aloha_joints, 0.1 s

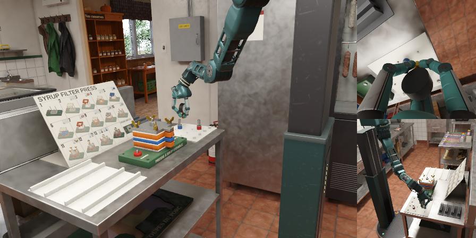R joints 38 34 60 38 -81 107, 519 -262 65, 0 -1 -100, -84 -54 0, 12, tips 0 -11 151, 13 7 151, -14 8 152. Torso joints 831. Base. Camera -231 902 435, 54 -80 -27, -84 -55 -4
[0.665, 0.588, 1.054, 0.658, -1.412, 1.869, 0.08, 0.000, -0.011, 0.151, 0.013, 0.007, 0.151, -0.014, 0.008, 0.152, 0.831, 0.000, 0.000, 0.000]

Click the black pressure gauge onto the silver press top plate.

[0.616, 0.472, 1.401, 0.625, -1.578, 2.043, 0.15, 0.000, 0.016, 0.133, -0.018, -0.011, 0.127, 0.019, -0.011, 0.124, 0.831, 0.000, 0.000, 0.000]
